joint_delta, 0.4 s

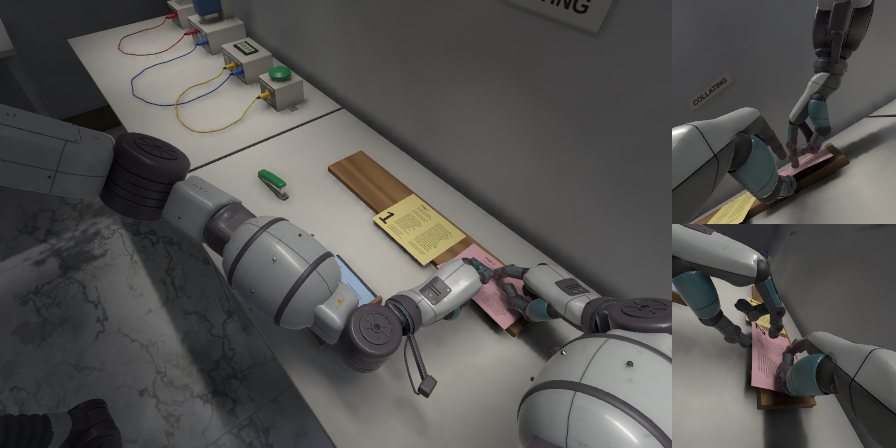R joints 74 38 -61 45 115 -58 -79, 864 -346 795, 9 16 -98, 47 86 18, 0, tips 44 96 117, 40 136 150, 8 50 80. L joints 69 -3 -89 67 -33 -73 100, 801 -270 837, 72 0 -70, -70 0 -72, 17, tips 21 -32 153, 23 -84 155, 9 -55 93. Torso joints 512. Base. Camera 366 -424 1453, 41 53 -75, 79 -61 0

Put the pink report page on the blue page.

R501499498499498500501500t500500500i500498500m500500501 L508496496485463499515499t500500500i500500500m500500500 B500500500
